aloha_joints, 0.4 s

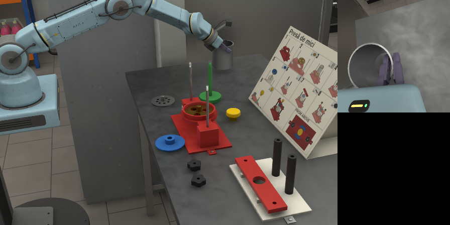R joints -5 67 8 54 139 -18 49, 884 102 102, 75 1 -66, 0 -100 -1, 7. Torso joints 528. Base. Camera 301 -1507 736, 17 86 -47, 97 -22 -5
[-0.088, 1.163, 0.147, 0.935, 2.421, -0.310, 0.860, 0.10, 0.528, 0.000, 0.000, 0.000]

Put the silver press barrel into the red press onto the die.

[-0.164, 0.945, -0.094, 1.311, 2.345, -0.081, 0.994, 0.00, 0.528, 0.000, 0.000, 0.000]
